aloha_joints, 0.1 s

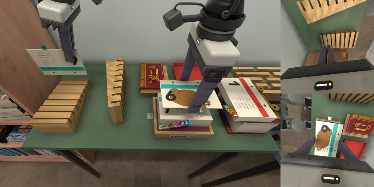R joints 123 37 -106 112 -64 85 -19, 390 -136 139, 0 0 -100, 100 -2 0, 102. L joints 118 29 -108 81 104 -102 -42, 512 227 170, 0 26 -97, -100 -1 -1, 5. Torso joints 256. Base. Head 0 50. Camera 147 0 421, 64 0 -77, 0 -100 0
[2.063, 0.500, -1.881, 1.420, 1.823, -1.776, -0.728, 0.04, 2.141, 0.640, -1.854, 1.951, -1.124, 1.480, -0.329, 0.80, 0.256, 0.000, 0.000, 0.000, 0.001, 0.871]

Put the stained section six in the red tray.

[2.063, 0.500, -1.881, 1.420, 1.823, -1.777, -0.728, 0.04, 2.146, 0.639, -1.849, 1.945, -1.116, 1.490, -0.332, 0.80, 0.256, 0.000, 0.000, 0.000, 0.000, 0.871]
